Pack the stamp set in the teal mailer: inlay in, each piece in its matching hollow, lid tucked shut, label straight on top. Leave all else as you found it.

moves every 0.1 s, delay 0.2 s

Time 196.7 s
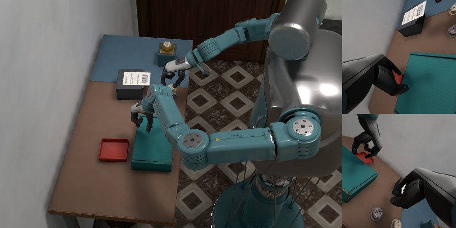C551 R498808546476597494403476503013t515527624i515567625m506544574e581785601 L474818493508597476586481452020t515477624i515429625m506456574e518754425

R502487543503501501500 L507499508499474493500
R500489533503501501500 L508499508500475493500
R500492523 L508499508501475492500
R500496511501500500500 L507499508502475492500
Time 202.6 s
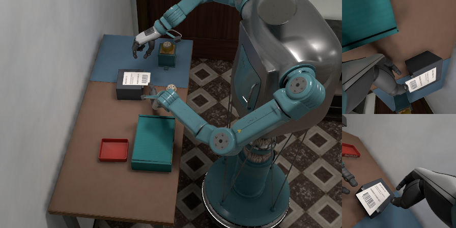C551 R467801573475597492408474472013t515527624i515567625m506544574e541770645 L478825547464510593496400509020t515477624i515429625m506456574e547789456

hold
L497500506t500494500i500505500
L495500512
L494500516t500494500i500505500
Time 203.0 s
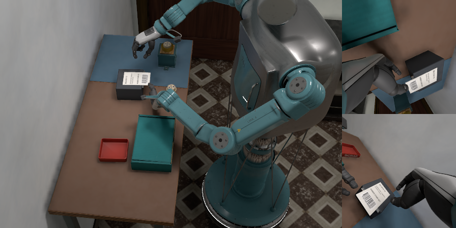C551 R467801573475597492408474472013t515527624i515567625m506544574e541770645 L477826548464510593496401509019t515476624i515430625m506456574e547789457

L494500516t500495500i500505500e491491514
L495500513t500496500i500505500e490489510
L496500508t500496500i500505500e493492507
L498500505t500496500i500505500
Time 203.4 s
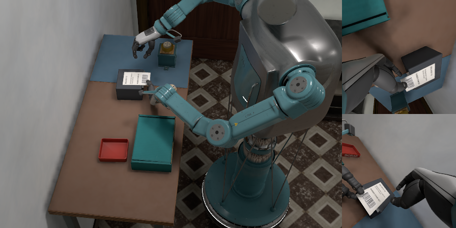C551 R467801573475597492408474472013t515527624i515567625m506544574e541770645 L475826554464510593496401509008t515469624i516436626m506456574e543786463

Lt499496500i500505500
Lt499496500i500505500
Lt500495500i501506500
Lt500495500i501506500
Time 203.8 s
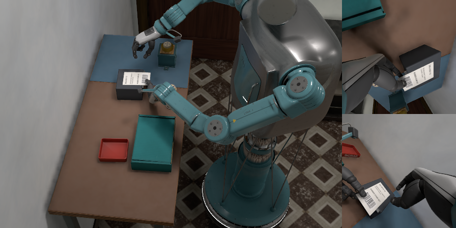C551 R467801573475597492408474472013t515527624i515567625m506544574e541770645 L474826555464510593496401509001t515465624i516442626m506456574e543785464

Lt500495500i501506500
Lt500495500
Lt500496498i500505498
L500500500t501492497i501508497m501500497
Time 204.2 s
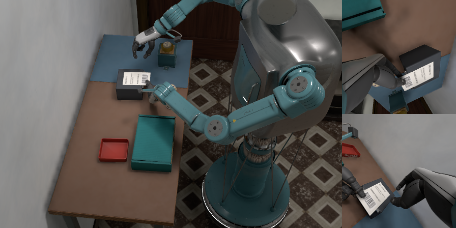C551 R467801573475597492408474472013t515527624i515567625m506544574e541770645 L474826555464510593496401509000t515460625i517448626m506456574e543785464

Lt502486494i502512495
Li502509496m500500497
Lm500500497
Lt501486495m500500497
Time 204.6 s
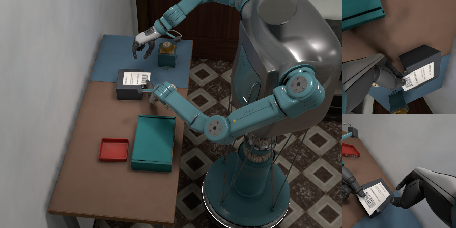C551 R467801573475597492408474472013t515527624i515567625m506544574e541770645 L474826555464510593496401509000t515461625i517451625m506456571e543785464

Lm500500497
hold
Lm500500497
hold
L499500499
Lt502486495m500500497
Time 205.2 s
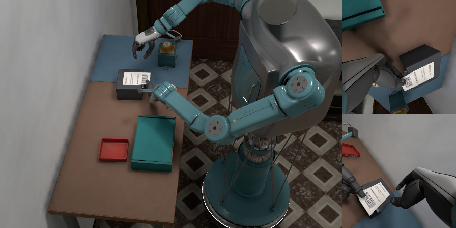C551 R467801573475597492408474472013t515527624i515567625m506544574e541770645 L474826555464510593496401509000t515461624i518451625m506456566e543785464

hold
L500500499
hold
Rt500504500i500496500 L500495497
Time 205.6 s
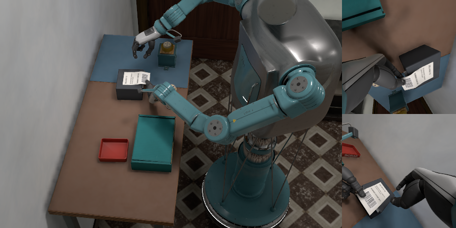C551 R467801573475597492408474472013t515527624i515567625m506544574e541770645 L474826555464510593496401509000t515461624i518452625m506456563e542785464

L500487495499500499500e494491490
R501501495501497500500t500504500i500496500 L501480485499500497500e492487481
R502503486502491499500t500503500i500496500 L502475472498500493500
R502505479504486498500t500499500i500499500 L504476461498500490500
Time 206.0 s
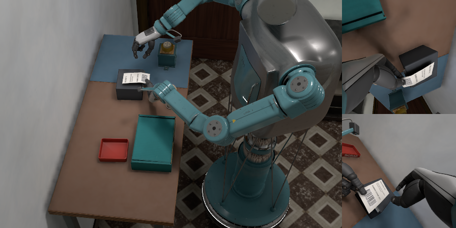C551 R468802572475597492408474471008t515530624i516563625m506544574e540770645 L474821552464512592494401510000t515461624i518452625m506456563e541782460

R503506475505484498500t500504499i500496499m500499499 L505480455498500488500
R504507473505483499500t500501500i500499500m500499501 L506483452498500487500
R504507473505482499500i500498500m500500501 L506484451499500487500t503486495i500507497m500499499
R504507473505482499500t501505499i501494498m500500498 L507485451499500488500e506487467
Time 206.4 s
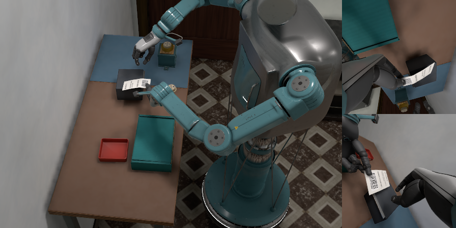C551 R469804562479598494417479449003t515533624i516560625m506543574e535773640 L477812534465521592478403513000t515461624i518452625m506456563e541777445

R504507473505482499500t500500501i500501500m499500500 L508486451500500488500e508487468
R504507473505482500500t500502500i500499500 L509487451500500488500e510487470
R504507473505482500500t500505499i500496499m500500499 L509488450501500488500e510486472
R505507473505482501500t500499500i500502501m500500501 L509489450501501488500e510487474
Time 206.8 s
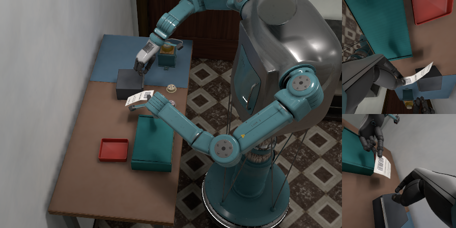C551 R471807550481598496433484427002t515534624i516558625m506543574e529776634 L481806513469527591461409513000t515461624i517452625m506455562e545772432

R505507473505483501500 L509492450501501488500
R504507473505483501500m500500501 L508495451501502488500
R504506473505482502500 L507499453502502489500
R504507473505482502500 L506505463502502491500
